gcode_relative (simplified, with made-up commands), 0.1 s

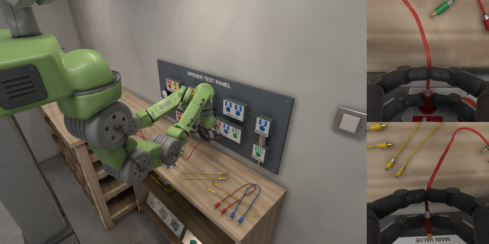R 592 -64 180, 12 -1 -99, 5 100 0, 0, tips 18 -7 130, 18 6 130, -18 11 129, -18 -11 130. L 657 110 111, 23 -1 -97, 2 100 0, 0, tips 19 7 130, 18 -5 130, -18 -11 129, -18 11 130. Base. Camera -50 -664 805, 54 67 -51, 75 -66 -6

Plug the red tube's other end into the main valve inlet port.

T2 G91 G1 X-1.9 Y-0.1 Z3.2 A0.0 B0.0 C0.0 S19.7
T2 M100 (thumb) 0.0 4.2 1.3
T2 M100 (index) 0.0 -5.6 1.4
T2 M100 (middle) 0.0 -4.8 1.8
T2 M100 (ring) 0.0 4.6 1.9
